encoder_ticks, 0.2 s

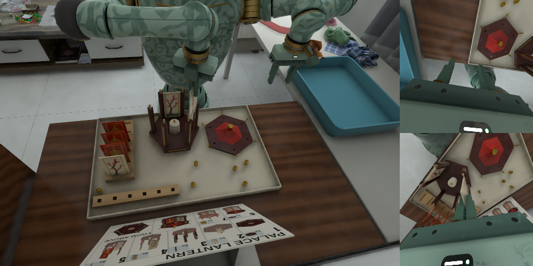R joints 126 21 -91 98 -106 114 -109, 474 -51 263, 0 1 -100, 51 86 1, 2. L joints 139 57 -108 119 149 -113 92, 438 255 249, 0 1 -100, -9 -100 -1, 52. Torso joints 216. Base. Camera 954 -164 721, -57 17 -80, 20 98 7
3478,2288,1008,3167,840,3343,803,2,3631,2695,822,3405,3741,768,3089,52,216,0,0,2048

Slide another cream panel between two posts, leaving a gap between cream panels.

3443,2293,998,3190,821,3310,833,0,3631,2695,822,3405,3741,767,3089,52,215,0,0,2048
